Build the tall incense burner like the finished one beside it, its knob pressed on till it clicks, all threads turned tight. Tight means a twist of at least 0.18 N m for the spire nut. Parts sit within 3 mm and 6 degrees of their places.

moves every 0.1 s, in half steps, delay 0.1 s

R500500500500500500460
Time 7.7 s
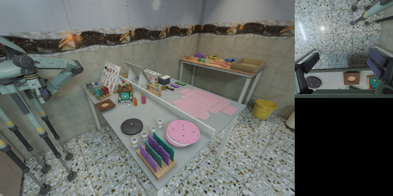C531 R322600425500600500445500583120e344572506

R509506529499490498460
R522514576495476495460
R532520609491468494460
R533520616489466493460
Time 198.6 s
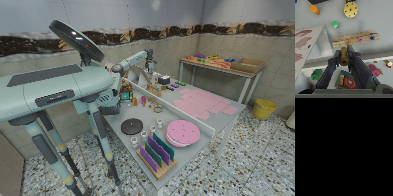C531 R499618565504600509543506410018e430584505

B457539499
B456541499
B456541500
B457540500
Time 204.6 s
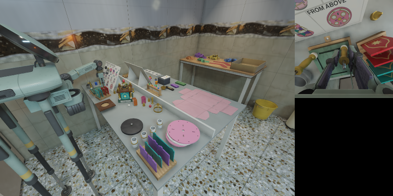C531 R364644576500600500537500407028e316598501

hold
hold
R500474500
R500424500
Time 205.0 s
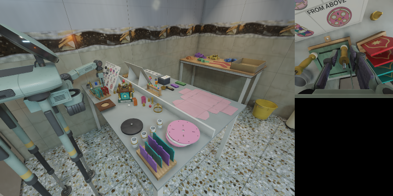C531 R364644576500600500537500407034e316598501

R506396493
R515398483
R529424466498500500503
R548452442
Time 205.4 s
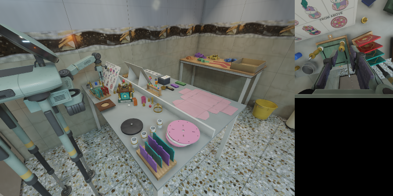C531 R366623573500600500538500407034e320588500

R563474423498500501500
R570484412496500501500
R577490408e496492493
R577492406496500499500e502500500
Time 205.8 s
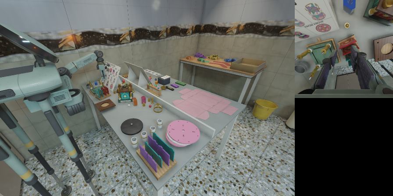C531 R380617556500600498537499407037e319583497

R575492408494500499500e509502506
R577492406e515502512
R577492406496500499500e523500516
R578492404496500501500e531498518
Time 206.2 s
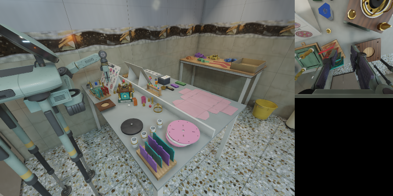C531 R397615536500600497537497407037e320583498

R574492409494500500500e536496519
R577492406e544494521
R577490408496500499500e547486518
R577492408496500499500e555490520
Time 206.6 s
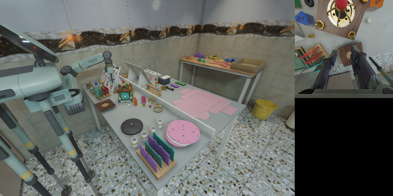C531 R413613516499600494537495407037e328581502

R572504417e559506527
R569524433e559510527
R569550449500500498500
R561576470502500499500
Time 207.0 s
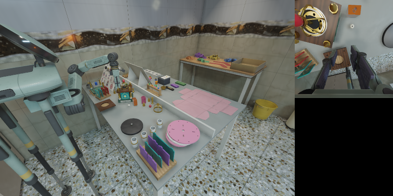C531 R428616499499600494537494407037e341581506

R557594486504500499500
R558602492504500499500
R554602491505500497500
R547598493507500498500
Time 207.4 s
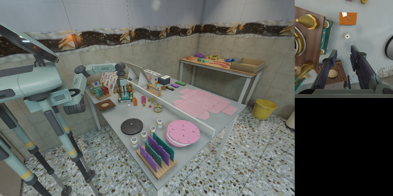C531 R439634495499600496537497407037e352585511

R536584497
R523562500502500499500
R510536501
R502514500
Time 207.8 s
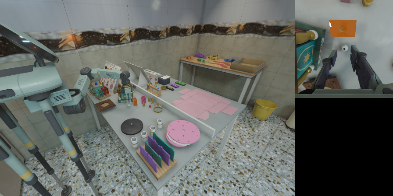C531 R448652494499600499537500407037e360590514

hold
hold
R500500500
R500514500
R500538498
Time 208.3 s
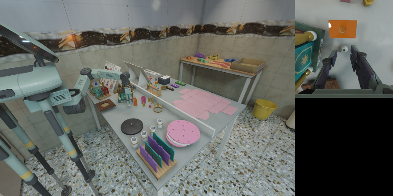C531 R448653494500600500537500407037e360591514

R500544498
R500534498
R500518500500500498477
R500508500
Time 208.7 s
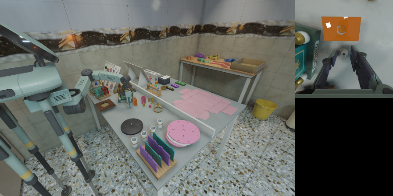C531 R448661494499600500537500407037e360594515

hold
hold
hold
hold
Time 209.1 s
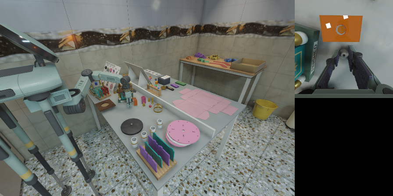C531 R448662494500600500537500407023e360595515

hold
hold
R500450500
R498400501
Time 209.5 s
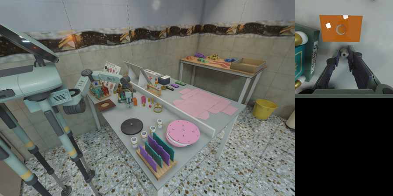C531 R448662494500600500537500407022e360595515

R483386502
R467404502501500502500e469462482
R441422506503498503500e443474481
R413436509503498503500
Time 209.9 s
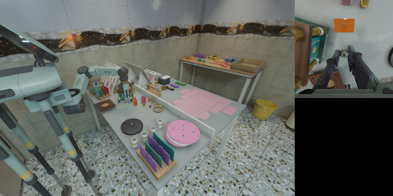C531 R444641494500600501537500407022e355586512

R396444511503498503500
R390450511503498503500
R390456518503498503500
R393462525
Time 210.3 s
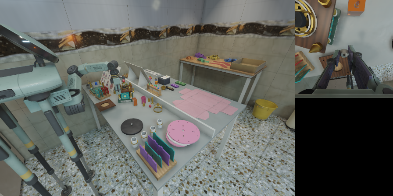C531 R424628496500600504539504408022e336583506

R397474540
R401486558e415516452
R408494572e426506448
R408498580500500502500e436498445
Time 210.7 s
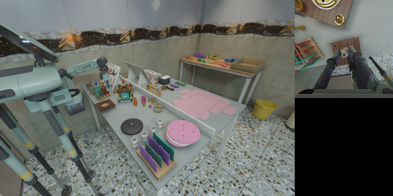C531 R402622505500600504539504408022e316587497

R410500580498500501500e445498449
R410500580e456512462
R410500580500502500500e466500463
R412502581500502500500e472494464
